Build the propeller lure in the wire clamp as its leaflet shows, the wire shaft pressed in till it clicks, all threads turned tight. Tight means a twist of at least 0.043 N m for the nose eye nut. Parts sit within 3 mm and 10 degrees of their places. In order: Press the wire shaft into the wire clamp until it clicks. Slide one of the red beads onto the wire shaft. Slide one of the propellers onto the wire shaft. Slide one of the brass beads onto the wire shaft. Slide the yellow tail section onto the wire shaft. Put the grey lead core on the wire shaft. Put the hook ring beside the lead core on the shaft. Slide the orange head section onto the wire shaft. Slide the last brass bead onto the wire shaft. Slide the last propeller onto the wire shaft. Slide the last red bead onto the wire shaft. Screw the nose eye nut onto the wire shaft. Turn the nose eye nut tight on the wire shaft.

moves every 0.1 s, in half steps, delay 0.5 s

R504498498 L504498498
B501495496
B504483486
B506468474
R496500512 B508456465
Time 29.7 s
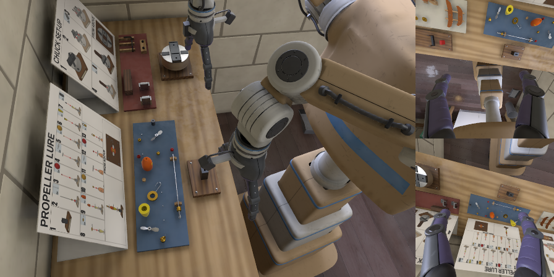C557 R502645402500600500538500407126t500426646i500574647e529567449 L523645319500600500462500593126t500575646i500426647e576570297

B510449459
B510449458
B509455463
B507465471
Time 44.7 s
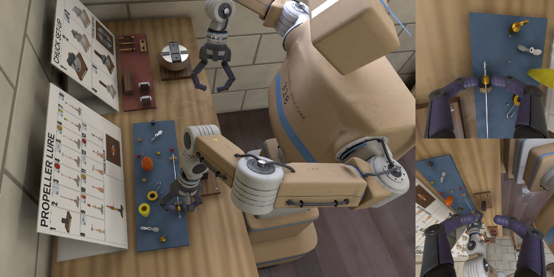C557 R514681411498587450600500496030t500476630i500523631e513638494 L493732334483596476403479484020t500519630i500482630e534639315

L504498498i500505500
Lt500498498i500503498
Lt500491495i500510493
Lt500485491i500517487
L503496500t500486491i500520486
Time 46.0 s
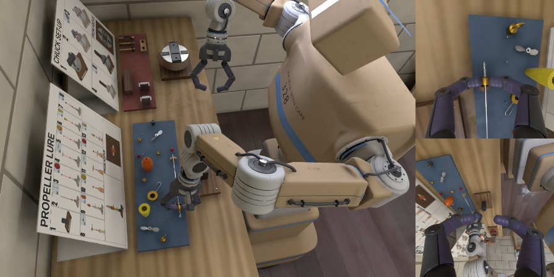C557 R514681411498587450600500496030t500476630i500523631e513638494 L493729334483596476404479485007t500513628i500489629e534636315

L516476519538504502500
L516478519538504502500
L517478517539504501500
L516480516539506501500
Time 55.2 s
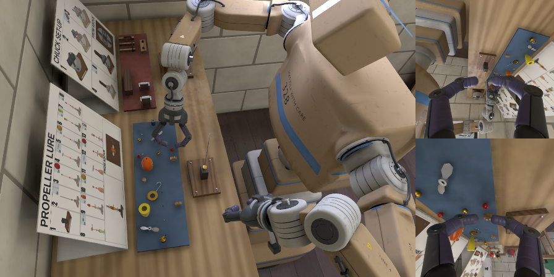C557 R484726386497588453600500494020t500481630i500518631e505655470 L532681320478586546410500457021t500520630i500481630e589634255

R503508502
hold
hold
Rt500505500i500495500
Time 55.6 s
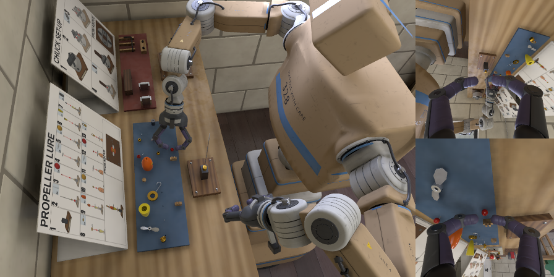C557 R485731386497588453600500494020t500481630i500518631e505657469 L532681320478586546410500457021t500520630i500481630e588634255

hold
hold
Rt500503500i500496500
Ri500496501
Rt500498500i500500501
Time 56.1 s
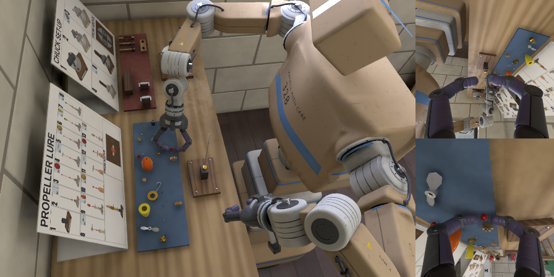C557 R485733386497588453600500494019t500481630i500517630e505659469 L532681321478586546410500457021t500520630i500481630e588634255

Rt500500499i500498498
Rt500501498i500496497
R500494503t500502499
R502482501t500502500i500497499
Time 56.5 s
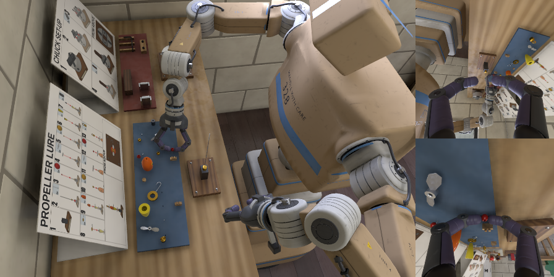C557 R485733386497588453600500494009t500486629i500513630e505659469 L532681321478586546410500457021t500520630i500481630e588634255

R503466500i500499500
R506448499500502500500
R512432494500506500500i500498500
R520416485500510500500
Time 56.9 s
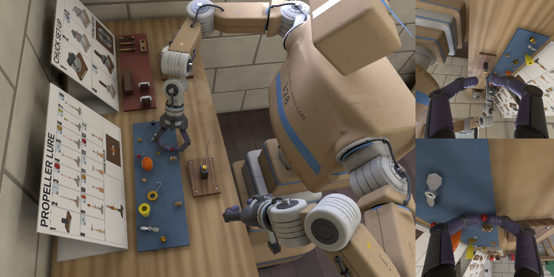C557 R485733386497588453600500494008t500486629i500511629e505659469 L532681320478586546410500457021t500520630i500481630e588634255

R527406480500514500500e499442480 Le496500502
R531398478501514498500
R531400478501514498500t500502499i500496498
R529400476500514500500t500503499e511424471
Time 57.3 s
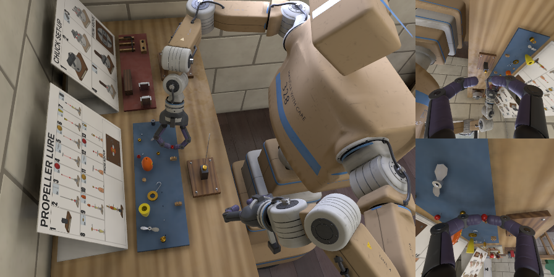C557 R485726386497588453600500493007t500487629i500511630e505655469 L532681321478586546410500457021t500520630i500481630e588634255

R531400478500514500500i500495498e520408472
R529400479500516500500e526408470
R531398478501516498500t500503499e534410465
R532400476501516498500e541414466
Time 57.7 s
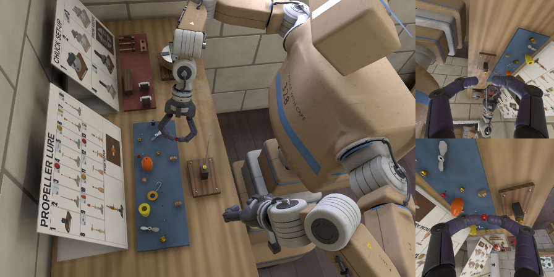C557 R490707382492588454599500484007t500487629i500511631e504644467 L532681321478586546410500457021t500520630i500481630e589635255

R538410468500514500500e545422461
R554434455500512500500t500502499i500497498e545436451
R559462451500510500500e535460447
R551486460e522482455
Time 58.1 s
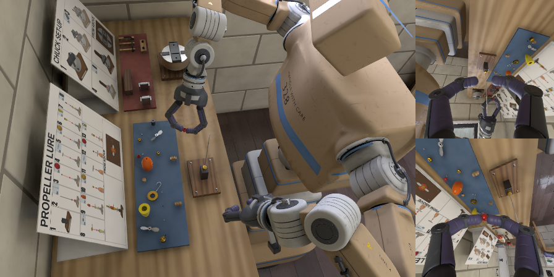C557 R496686376486588455596501472006t500487629i500510630e508625461 L532681321478586546410500457021t500520630i500481630e588634255

R533498474
R515500489
hold
R502498504498498499500
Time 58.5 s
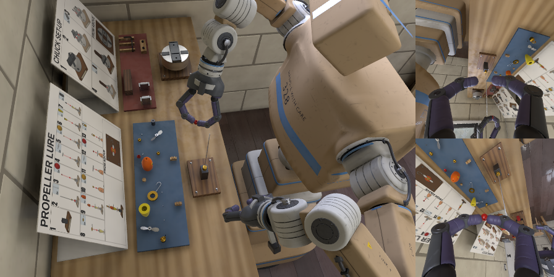C557 R504668369482589457593500462006t500487630i500511631e518608453 L532681321478586546410500457021t500520630i500481630e588634255

hold
hold
R503506502
R503516502
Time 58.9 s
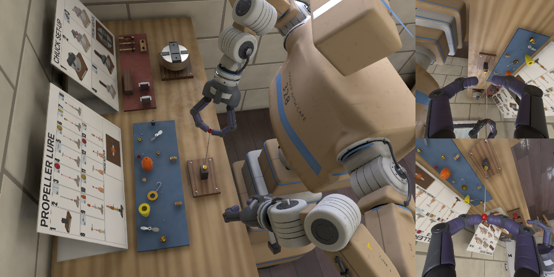C557 R511666362481589458592501460007t500487630i500511631e522606446 L532681320478586546410500457021t500520630i500481630e588634256

R502524504
R502532504
R502554504
R502580504
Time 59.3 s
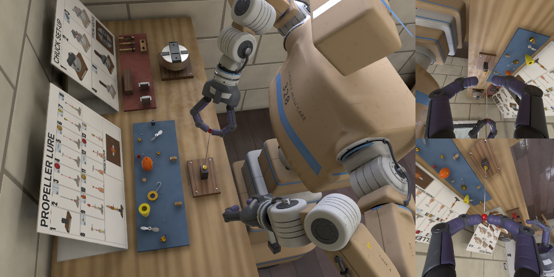C557 R511666362482589457592500460007t500487630i500511631e521606446 L532681321478586546410500457021t500520630i500481630e588634255

R500592503
R503596502
R503598502e479556485
R503594502
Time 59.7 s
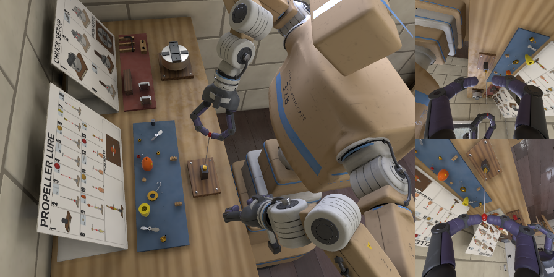C557 R511672362482588457592500460007t500487630i500511631e519609446 L532681320478586546410500457021t500520630i500481630e588634255

R502590504i500495498
R502578504
R502556504t500503499i500494497
R502530504t500502499i500496498
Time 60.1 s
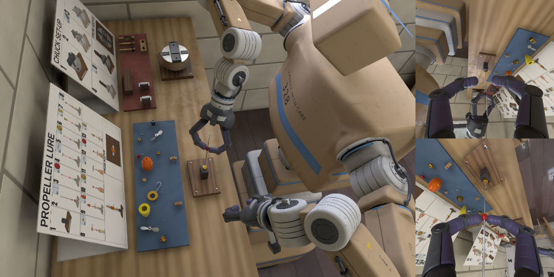C557 R511691362482589457592500460007t500487630i500511630e513620444 L532681320478586546410500457021t500520630i500481630e588634255

R502510504t500501499i500499499
Rt500499500i500501500
Rt500497500i500503500
Rt500495500i500505500
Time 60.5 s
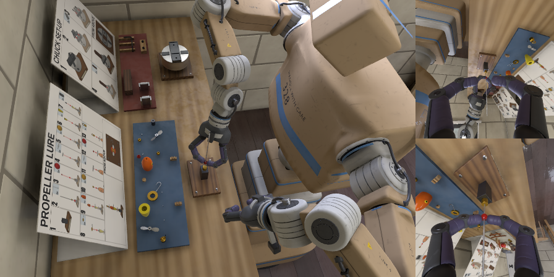C557 R512709362482589457592500460006t500487630i500511630e510632441 L532681320478586546410500457021t500520630i500481630e588634256

Rt500494500i500507500
Rt500497500i500505500
hold
hold
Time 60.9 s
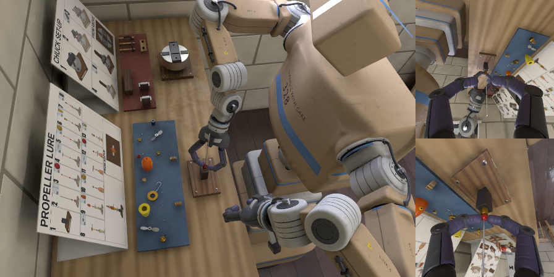C557 R512715362482589457592500460008t500486630i500512631e509635441 L532681320478586546410500457021t500520630i500481630e588634255

hold
R502496504
R507484517
R510474534t500501500i500499500
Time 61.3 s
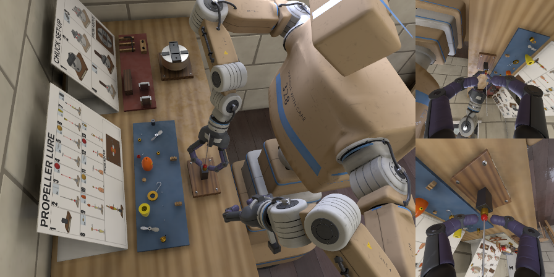C557 R512715363482589457592500460020t500481630i500517631e509635441 L532681321478586546410500457021t500520630i500481630e588634256

R495480548500504500500
R473492555503508500500
R447506558504512498500e491502550
R430520558504514498500e490512552
R421526559504514498500e491518550
R420528561505514496500
